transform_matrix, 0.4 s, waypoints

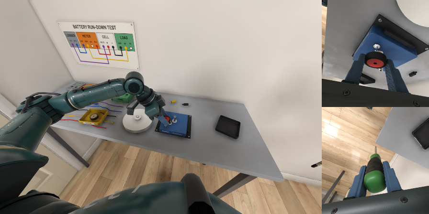R 324 -348 1096, -1 0 -100, 78 63 -1, 29. L 435 83 894, 17 -48 -86, 95 32 1, 39. Base. Camera 111 21 1242, 74 19 -65, 25 -97 0
right matrix: -0.629 0.777 -0.007 0.324 0.777 0.629 -0.001 -0.348 0.004 -0.006 -1.000 1.096; gripper: 0.029
left matrix: -0.273 0.947 0.172 0.435 0.814 0.323 -0.482 0.083 -0.512 0.008 -0.859 0.894; gripper: 0.039
base: 0.000 0.000 0.000

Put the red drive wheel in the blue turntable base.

right gripper: 0.000
left matrix: -0.275 0.947 0.169 0.434 0.815 0.322 -0.482 0.084 -0.510 0.005 -0.860 0.881; gripper: 0.000
